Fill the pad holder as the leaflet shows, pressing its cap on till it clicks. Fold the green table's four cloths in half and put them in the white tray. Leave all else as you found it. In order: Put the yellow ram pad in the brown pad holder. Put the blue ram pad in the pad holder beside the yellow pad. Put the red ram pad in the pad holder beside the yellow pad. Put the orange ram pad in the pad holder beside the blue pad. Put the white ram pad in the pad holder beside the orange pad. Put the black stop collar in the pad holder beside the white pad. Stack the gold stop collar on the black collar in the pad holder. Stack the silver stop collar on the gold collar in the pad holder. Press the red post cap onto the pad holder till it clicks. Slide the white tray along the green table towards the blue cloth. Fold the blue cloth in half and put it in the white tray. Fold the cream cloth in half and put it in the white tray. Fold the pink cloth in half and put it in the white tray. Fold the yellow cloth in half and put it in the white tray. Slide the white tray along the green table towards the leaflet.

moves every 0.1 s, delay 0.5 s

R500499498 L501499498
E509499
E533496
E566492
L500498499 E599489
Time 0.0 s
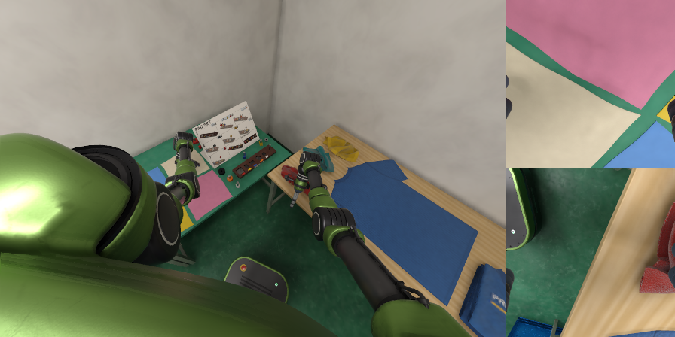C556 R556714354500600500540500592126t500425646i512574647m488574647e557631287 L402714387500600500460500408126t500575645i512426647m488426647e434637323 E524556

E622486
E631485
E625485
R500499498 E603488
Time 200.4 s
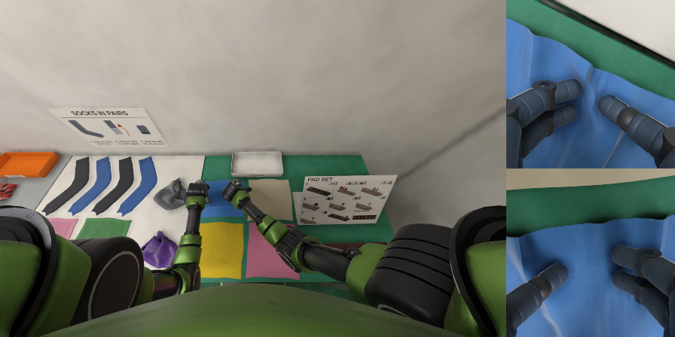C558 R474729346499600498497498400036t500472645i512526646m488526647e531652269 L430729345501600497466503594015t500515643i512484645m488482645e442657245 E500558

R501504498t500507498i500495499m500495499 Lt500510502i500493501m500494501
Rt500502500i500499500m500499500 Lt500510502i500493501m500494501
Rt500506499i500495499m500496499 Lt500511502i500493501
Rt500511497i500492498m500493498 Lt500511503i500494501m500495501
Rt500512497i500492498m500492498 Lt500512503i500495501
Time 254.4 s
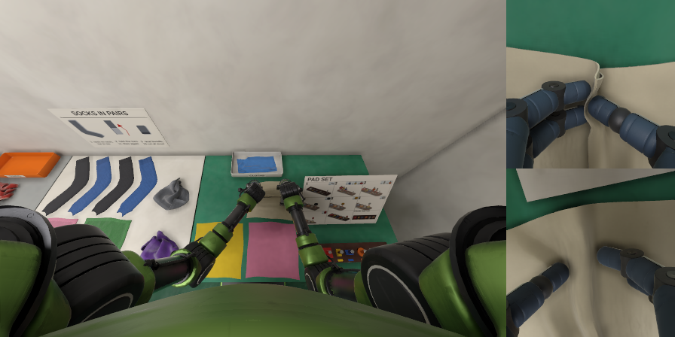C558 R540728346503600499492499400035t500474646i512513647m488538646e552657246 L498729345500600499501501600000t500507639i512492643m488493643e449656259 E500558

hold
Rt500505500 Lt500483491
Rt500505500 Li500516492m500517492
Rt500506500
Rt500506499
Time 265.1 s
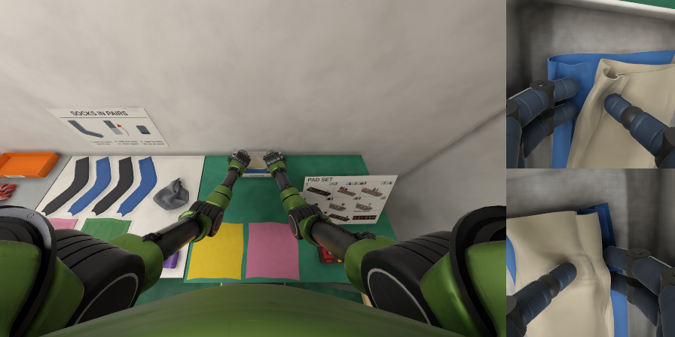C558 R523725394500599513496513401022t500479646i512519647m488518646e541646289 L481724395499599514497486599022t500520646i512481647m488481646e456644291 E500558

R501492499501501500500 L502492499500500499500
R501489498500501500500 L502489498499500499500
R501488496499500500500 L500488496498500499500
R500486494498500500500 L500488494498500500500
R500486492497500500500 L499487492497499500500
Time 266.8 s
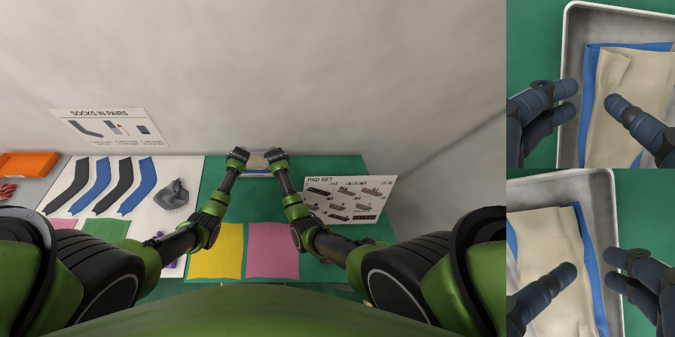C558 R523708386500600509496509401021t500480646i512518647m488518646e543650280 L482708387500600509497491600022t500520646i512481647m488481647e454649283 E500558

R501499486t500496500i500504500m500505500 L500499487t500504500i500496500m500496500
R501500476499500500500i500504500 L501500477i500496500
R502500467t500497500i500504500m500504500 L502500468499500500500t500503500i500496500m500497500
R502500459498500500500t500497500i500504500m500503500 L502500459t500503500i500496500m500496500
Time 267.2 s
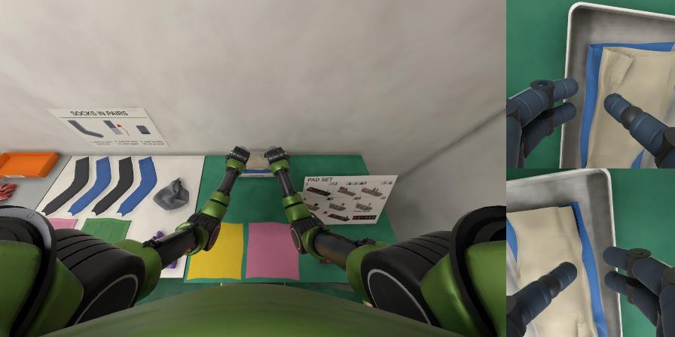C558 R523708386500600509496509401021t500480646i512518647m488518646e543651279 L482708386500600509497492600022t500520646i512481647m488481647e453649282 E500558

R503500454t500496500i500504500m500504500 L502500454498501500500t500503500i500496500
R503500451498500500500t500496500i500504500m500504500 L503500451t500504500i500496500m500496500
R503500450t500497500i500504500m500504500 L503500451498501500500i500497500m500497500
R503500450498500500500t500496500i500504500m500504500 L503501451t500504500i500496500m500496500
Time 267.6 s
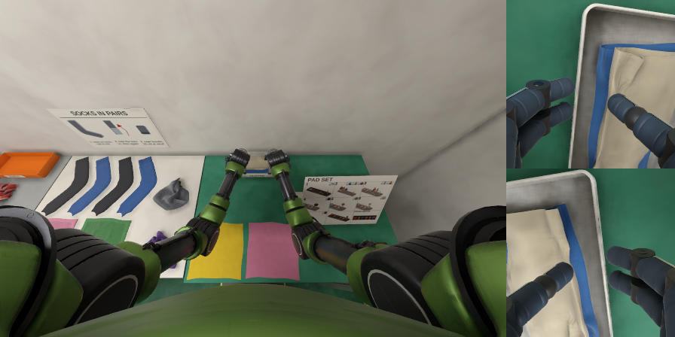C558 R523708380500600509496509400028t500476646i512522647m488522646e544652275 L482708381500600509497491600029t500524646i512478647m488478647e453651278 E500558

R503500450498500500500t500496500i500504500m500504500 L502501451498501500500
R503501451498499500500t500496500i500504500m500504500 L503501451t500504500i500496500m500496500
R503501451498499500500t500497500i500503500m500503500 L503501451498501500500
R504501451498500500500t500496500i500504500m500504500 L504501451t500505500i500496500m500495500
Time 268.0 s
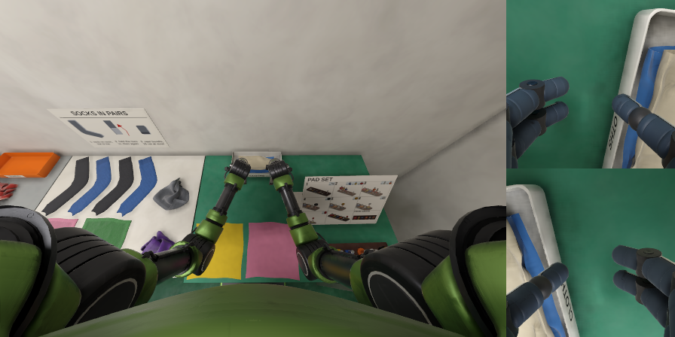C558 R524708364500600507496507400037t500472646i512527647m488527647e547655262 L483708365500600507498493600037t500527646i512473647m488474647e449655266 E500558

R505502450498500500500t500496500i500504500m500504500 L505501452498500500500t500503500
R507502451498500500500 L506502451498500500500t500504500i500496500m500496500
R508503451498500500500 L507503452498501500500
R508503451498500500500 L507503451498501500500
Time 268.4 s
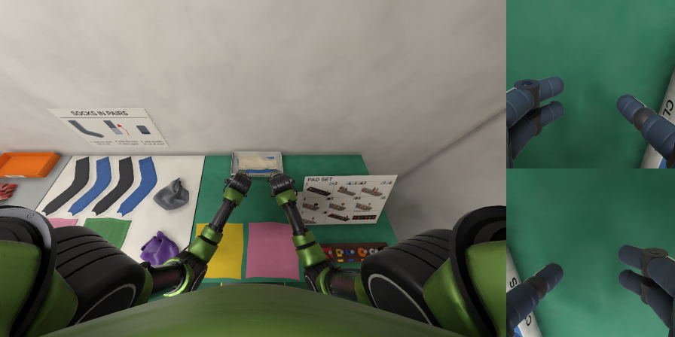C558 R525708347500600505496505400046t500468646i512531647m488531647e552657246 L484708347500600505499495600045t500532646i512469647m488470647e444657252 E500558

R508503451498500500500 L507503452498501500500
R508503451 L508503452
R508504451498500500500 L509504452498501500500
R510505452 L510505452
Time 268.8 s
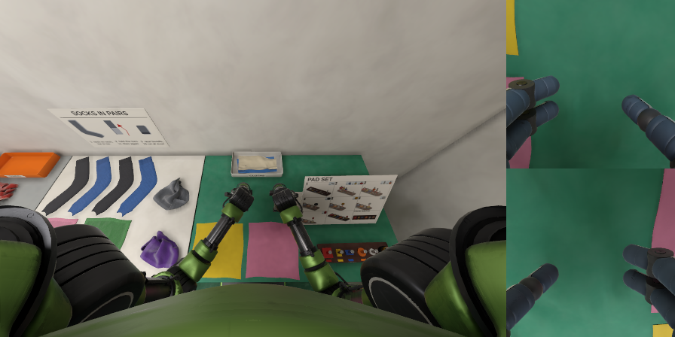C558 R527709329500600503496503400054t500464646i512535647m488535647e558655231 L486709330500600504499496600053t500536646i512466647m488465647e437657241 E500558

R512506453 L511507453498500500500
R515508453499499500500 L512508454498500500500
R516510454498499500500 L514510455
R517512456498499500500 L515513456
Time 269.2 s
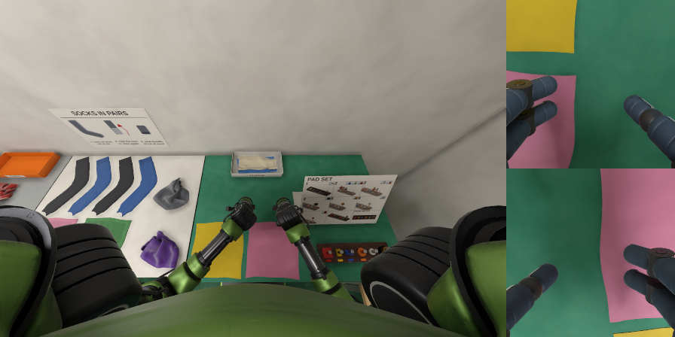C558 R530710312500600501496501400054t500464646i512535647m488535647e566651217 L488710313500600502500498600055t500537646i512464647m488465647e428655234 E500558

R516516459 L516517459498500500500
R514522466499499500500 L513522468
R510526476 L510526477
R505525487 L505525488
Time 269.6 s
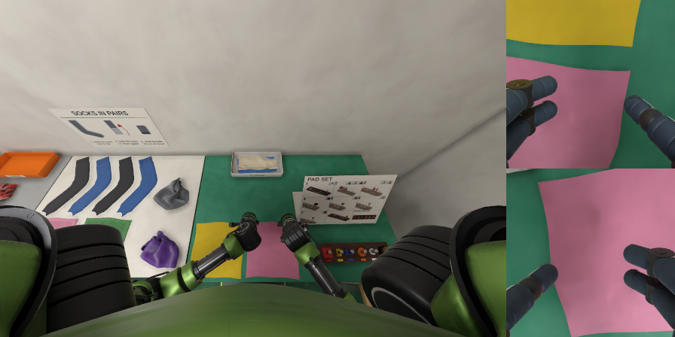C558 R535713295500600500497500400054t500464646i512535647m488535647e576643205 L492713296500600501501499600055t500537646i512464647m488465647e419653234 E500558

R501519495 L501519495
R500511499 L499511499
hold
R499501500
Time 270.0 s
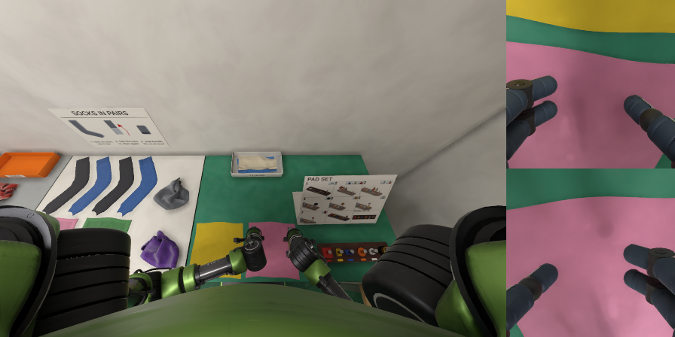C558 R540719281500600498498498400054t500464646i512535647m488535647e586635198 L497719283499600500501500600055t500537646i512464647m488465647e416653240 E500558

hold
hold
hold
hold
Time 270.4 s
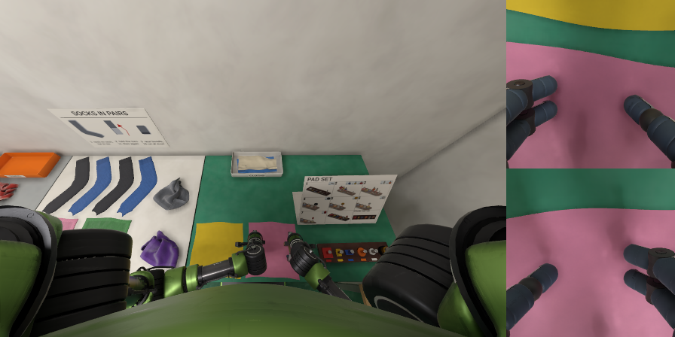C558 R541725278500600498498498400054t500464646i512535647m488535647e588635199 L498726280499600499501501600055t500537646i512464647m488465647e417653241 E500558

L500501500
R500500501 L500501501
hold
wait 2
R499503500 L499502499
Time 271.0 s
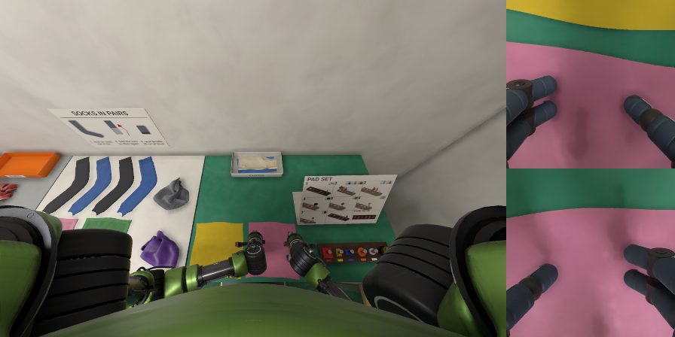C558 R541726278500600498498498400054t500464646i512535647m488535647e588635199 L498726280500600499501501600055t500537646i512464647m488465647e417653241 E500558

R498506499 L499504499500500499500
R498507499 L499506499
R499507500 L500506500
R499506500 L500506500
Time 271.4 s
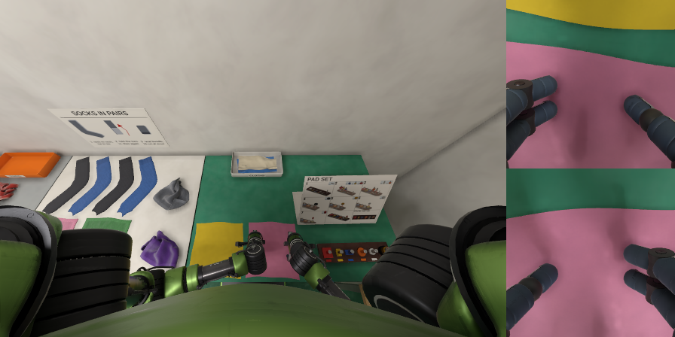C558 R541726279500600498498498400054t500464646i512535647m488535647e587635199 L498726281500600499501501600055t500537646i512464647m488465647e417654241 E500558

R500506500 L500506500
R500504499
hold
hold
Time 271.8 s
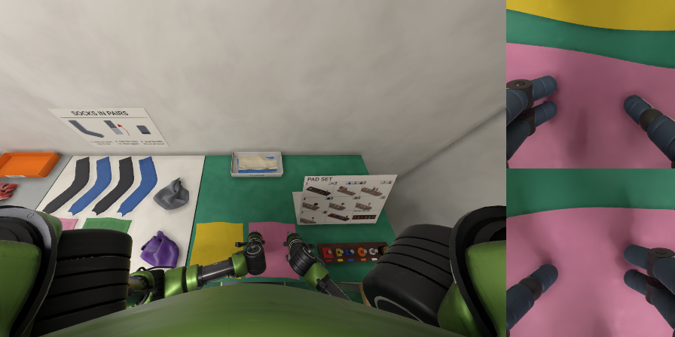C558 R541727279500600498498498400054t500464646i512535647m488535647e588635200 L498727280500600499501501600055t500537646i512464647m488465647e417653241 E500558

hold
R500497499
R500490500
R498478504
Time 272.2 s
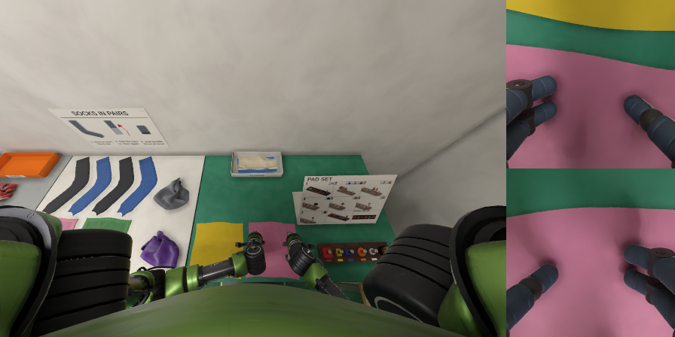C558 R540729279500600499498499400054t500464645i512535647m488535647e588636201 L498729281500600499501501600055t500537646i512464647m488464647e417654241 E500558

R495469511
R490468523500501500500 Lt500499500i500501500
R485472535t500501500i500499500m500499500
R482478543501501499500t500504500i500497500m500497500
R481483548501501499500t500503500
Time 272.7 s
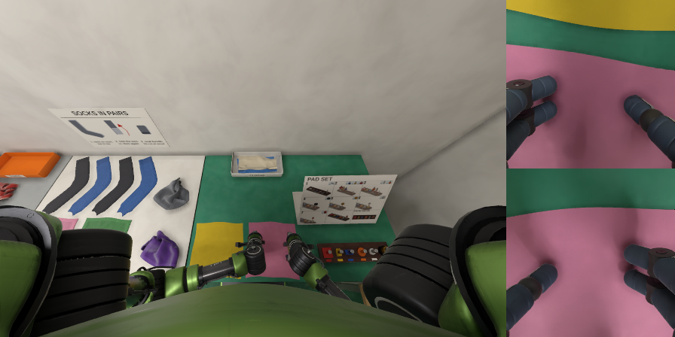C558 R541727279500600499498499400055t500463646i512535647m488535647e588635200 L498729281500600499501501600055t500537646i512464646m488464647e417654241 E500558

R482487550501501500500t500507499i500495499m500495499
R484489551501501500500t500503500i500497500m500497500
R487492552t500506499i500496499m500496499
R490495552501500500500t500501500i500497500m500498500
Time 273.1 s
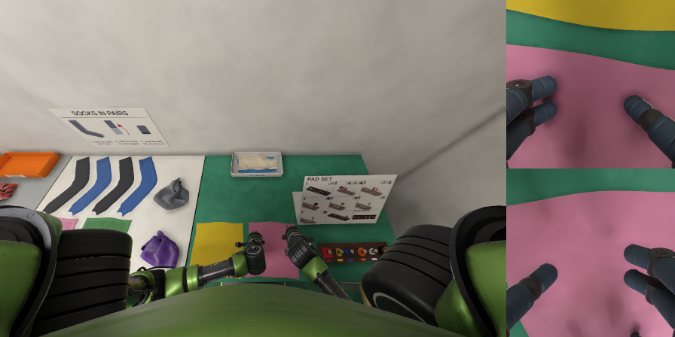C558 R538717286500600498497498400055t500463646i512535647m488535647e583638200 L498729281500600499501501600055t500537646i512464646m488464647e417654242 E500558

R492497553502500500500t500505499i500497500m500497500
R493498553t500501501m500498501
R494497554502500500500t500503500i500498500m500498500
R494498554502500500500t500509498i500493499m500493499 Li500501501
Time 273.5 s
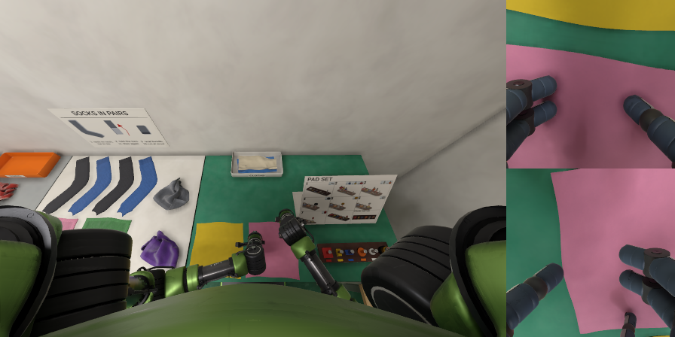C558 R531712303500600500496500400044t500469645i512531646m488531646e572647211 L499729280500600499501501600055t500537645i512464646m488464647e417654241 E500558

R495498554502500500500t500502500i500499500m500499500 Lm500501500
R496499553502500500500t500506498i500495499m500495499
R498500553503500500500t500498502i500499501m500499501 Lt500501500
R499501553503500500500t500502500i500498500m500498500 Lt500501500i500502500
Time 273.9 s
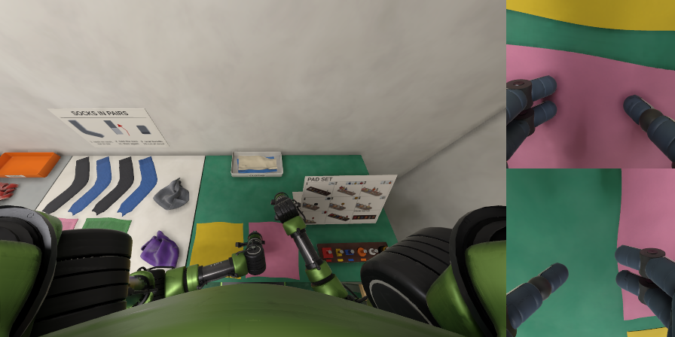C558 R528710320500600501496501400038t500473645i512528646m488528646e561654225 L499729280500600499501501600055t500536645i512464646m488464647e417654241 E500558

R501501553503500500500t500499502i500499501m500499501 Lt500501500
R502501553503500500500t500504499i500497499m500497499
R502502553503500500500t500511497i500491498m500491498
R502502553504500500500t500502500i500496500m500496500
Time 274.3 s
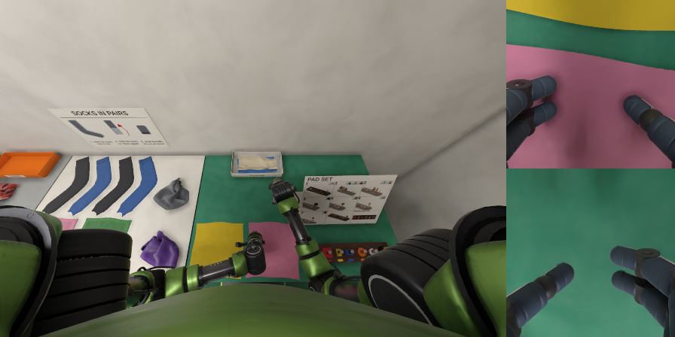C558 R526710342500600502496502400029t500478644i512524646m488524646e554657242 L499729280500600499501501600055t500536645i512464647m488464647e417654241 E500558

R502502553504500500500t500499501i500501501m500501501
R502502552t500503500i500498500m500497500
R502502552503500500500t500500501i500498501m500498501
R502504552503500500500t500503499i500497499m500497499
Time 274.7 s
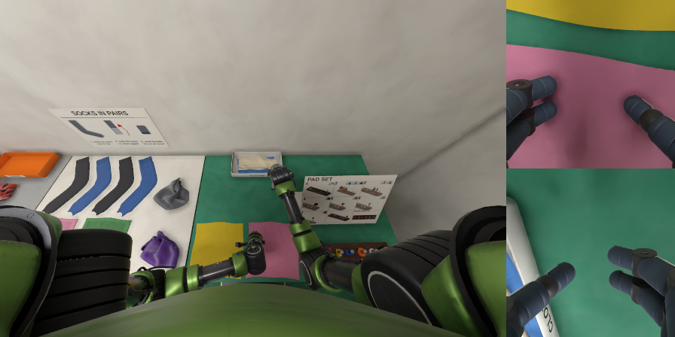C558 R526711362500600505496505400026t500479645i512522646m488522646e549656258 L499729280500600499501501600055t500537645i512464647m488464647e417654241 E500558

R502507547504500500500t500509497i500492498m500492498
R502509541t500501500i500499500m500499500 Lt500500501
R503509531503500500500t500504498i500496499m500496499
R502507521t500494503i500502502m500503502 Li500503500
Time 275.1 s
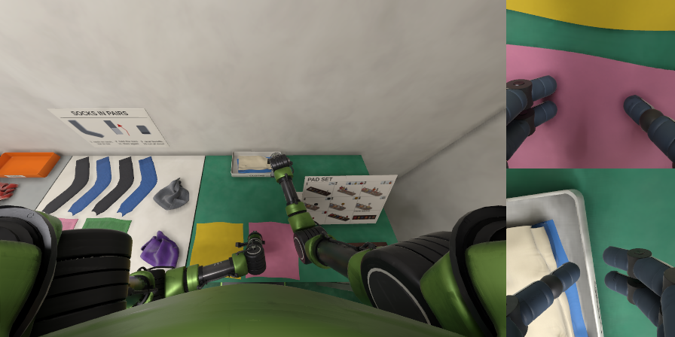C558 R527712381500600509496509400018t500483645i512518646m488518646e545652275 L499729280500600499501501600055t500537645i512464647m488464647e417654241 E500558

R501505510t500495502m500502501
Lt500501500
Ri500501500
hold
